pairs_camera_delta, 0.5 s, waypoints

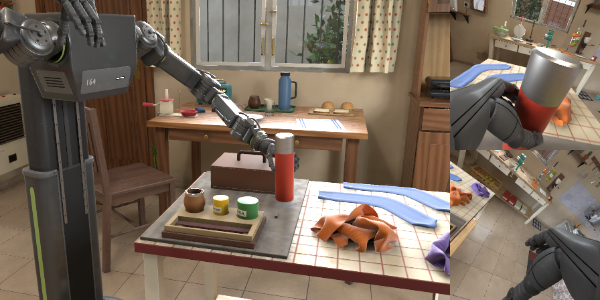R -267 -201 812, 0 96 27, 88 13 -47, 81, tips 13 -10 103, 18 89 104, 3 90 105, -11 90 102, -24 88 86. L 175 51 1312, 11 77 -63, -99 7 -10, 51, tips 12 -8 105, 17 -71 105, 3 -71 105, -11 -68 102, -23 -66 91. Base. Camera 1305, 0 -96 -26

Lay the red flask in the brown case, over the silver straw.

R: position x=+0 y=+0 z=+0 | L: position x=-43 y=-18 z=-49 rotation rx=+16.7 ry=+24.1 rz=-6.8 grip=-15 thumb thumb_x=+2 thumb_y=-22 thumb_z=-3 index index_x=+0 index_y=+12 index_z=-1 middle middle_x=+0 middle_y=+8 middle_z=-1 ring ring_x=+0 ring_y=+2 ring_z=+0 little little_x=+0 little_y=+0 little_z=+0 | base forward=+0 left=+0 turn_left=+0.0
